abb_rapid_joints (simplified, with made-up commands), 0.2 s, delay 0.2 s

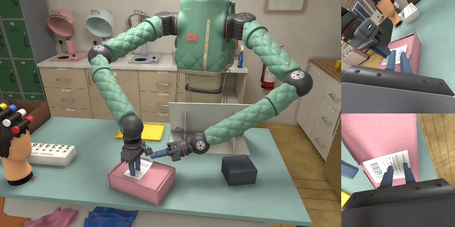R joints 79 23 -101 69 85 -72 -33, 931 -89 967, 0 -1 -100, 99 -15 0, 28. L joints 70 34 -105 88 43 14 -25, 845 -41 992, 37 -90 -23, -65 -7 -76, 13. Torso joints 894. Base. Camera 1653 297 1638, -85 -27 -45, -30 95 0
T_ROB_R: MoveAbsJ [79.2,22.5,-101.3,68.8,85.2,-72.0,-33.5], v10, fine, tool0;
T_ROB_R: g_MoveTo 28.2;
T_ROB_L: MoveAbsJ [70.0,34.0,-104.9,88.2,43.4,14.4,-24.8], v10, fine, tool0;
T_ROB_L: g_MoveTo 13.0;
Set_torso [894.1];
Set_base [0.0,0.0,0.0];

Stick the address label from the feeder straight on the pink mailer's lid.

T_ROB_R: MoveAbsJ [79.2,22.6,-101.2,69.0,85.3,-72.3,-33.4], v10, fine, tool0;
T_ROB_R: g_MoveTo 28.4;
T_ROB_L: MoveAbsJ [74.3,38.3,-107.9,91.3,42.2,16.3,-21.2], v200, fine, tool0;
T_ROB_L: g_MoveTo 19.1;
